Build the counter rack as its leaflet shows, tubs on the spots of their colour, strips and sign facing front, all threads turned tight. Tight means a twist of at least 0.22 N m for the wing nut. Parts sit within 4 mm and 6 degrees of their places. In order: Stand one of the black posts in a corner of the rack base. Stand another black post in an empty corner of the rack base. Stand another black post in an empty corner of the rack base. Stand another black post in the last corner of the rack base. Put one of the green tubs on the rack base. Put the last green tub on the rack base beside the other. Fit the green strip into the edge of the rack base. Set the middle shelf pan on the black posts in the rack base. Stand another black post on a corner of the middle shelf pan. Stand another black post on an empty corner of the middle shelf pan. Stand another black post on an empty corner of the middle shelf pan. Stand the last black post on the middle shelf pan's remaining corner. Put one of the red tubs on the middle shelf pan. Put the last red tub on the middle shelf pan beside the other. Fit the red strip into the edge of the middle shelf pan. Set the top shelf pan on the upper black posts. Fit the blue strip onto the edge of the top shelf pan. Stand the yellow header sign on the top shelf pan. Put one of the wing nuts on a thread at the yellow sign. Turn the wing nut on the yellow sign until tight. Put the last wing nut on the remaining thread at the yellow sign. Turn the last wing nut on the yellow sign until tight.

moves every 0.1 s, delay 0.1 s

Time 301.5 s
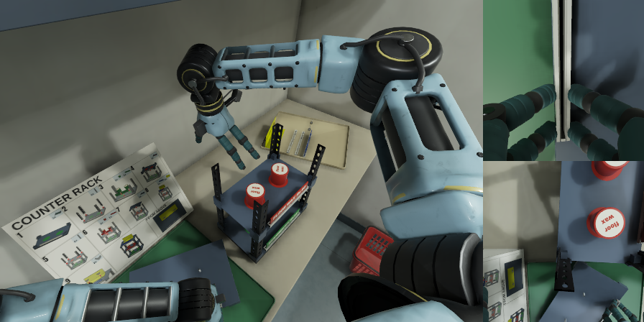C544 R490594359513598516576500435112t519408615i519595612m481579625r481424627e555532328 L481672285505599516473486595005t519510631i519488631m481489631r481510631e417576257 E468544

L495499476500516500500
L493499476500516500500
L492500477500516501500
L492502477500516501500e490499494
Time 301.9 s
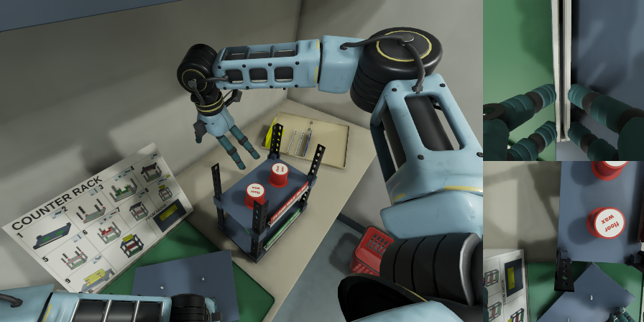C544 R490594359513598516576500435112t519408615i519595612m481579625r481424627e555532328 L480672278508599515489486598005t519510631i519488631m481489631r481510631e415573256 E468544

L492503479500515502500e491503493
L492504481500513503500e491505492
L493504484500512503500t500478488i500534478r500467477
L493504487500510503500
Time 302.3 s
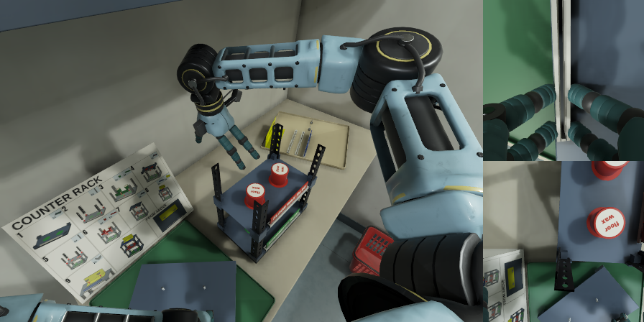C544 R490594359513598516576500435112t519408615i519595612m481579625r481424627e556532328 L478673273508599513502486599005t519510631i519488631m481489630r481510631e413574255 E468544

L495503490500507502500
L497501493501505501500e495504495
L498500495
hold
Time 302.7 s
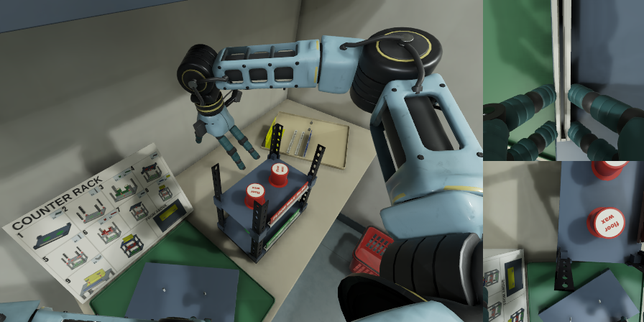C544 R490594359513598516576500435112t519408615i519595612m481579625r481424627e555532328 L476675270506599513511487598005t519510631i519488631m481489631r481510631e412575254 E468544

hold
L500499498500501500500
L500499499
hold
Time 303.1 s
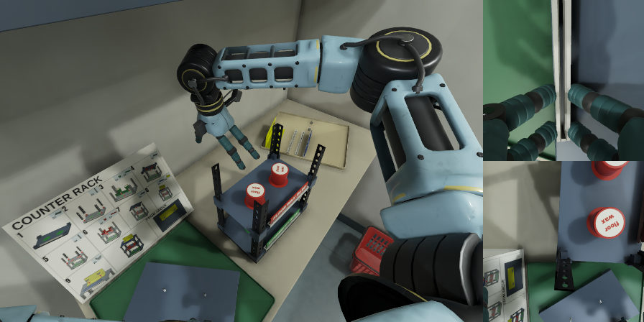C544 R490594359513598516576500435112t519408615i519595612m481579625r481424627e556532328 L476675269506599513513486598005t519510631i519488631m481489631r481510631e411576253 E468544

hold
L500500499
L500502499501501501500
L501504498501501502500
L501506498502501503500
